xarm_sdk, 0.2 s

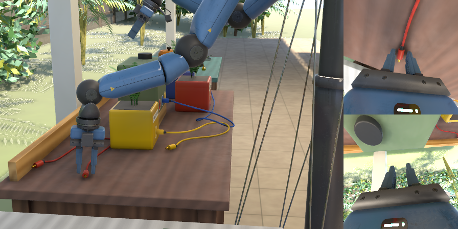R 674 130 1170, 38 41 -83, -71 71 3, 30. L 339 651 845, 2 11 -99, -65 -75 -10, 30. Base. Camera -718 1470 1361, 64 -72 -26, -75 -66 -1
right.set_servo_cartesian([674.3, 130.0, 1169.9, 177.7, 33.9, -136.4])
right.set_gripper_position(269)
left.set_servo_cartesian([339.0, 651.5, 845.4, -174.5, 3.5, -40.4])
left.set_gripper_position(272)
base.move(0.0, 0.0, 0.0)

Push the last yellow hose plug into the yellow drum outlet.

right.set_servo_cartesian([714.7, 118.5, 1144.1, 179.0, 37.4, -139.7])
left.set_servo_cartesian([329.4, 641.1, 884.0, -177.8, 6.4, -44.7])
base.move(0.0, 0.1, 0.0)
